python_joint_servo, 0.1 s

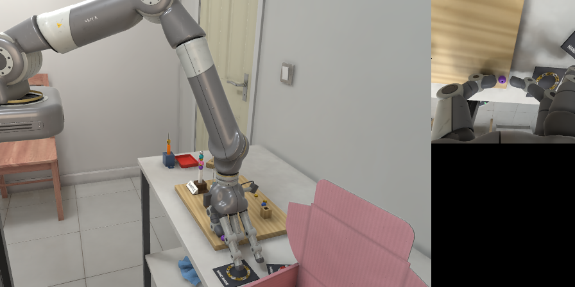R joints 20 61 -14 96 18 30 28, 533 -299 24, 0 -4 -100, 6 -100 4, 25, tips 0 -25 157, 30 125 157, 0 23 160, -30 125 157. Torso joints 852. Base. Camera 148 -997 602, 41 84 -35, 90 -42 5
arm.servo_j([0.352, 1.059, -0.252, 1.672, 0.315, 0.515, 0.497])
arm.gripper.move(0.025)
arm.move_thumb(0.000, -0.025, 0.157)
arm.move_index(0.030, 0.125, 0.157)
arm.move_middle(0.000, 0.023, 0.160)
arm.move_ring(-0.030, 0.125, 0.157)
torso.move(0.852)
base.move(0.000, 0.000, 0.000)

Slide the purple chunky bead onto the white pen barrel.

arm.servo_j([0.353, 1.058, -0.251, 1.674, 0.317, 0.511, 0.496])
arm.gripper.move(0.023)
arm.move_thumb(0.000, -0.022, 0.157)
arm.move_middle(0.000, 0.021, 0.160)
arm.move_ring(-0.030, 0.124, 0.158)
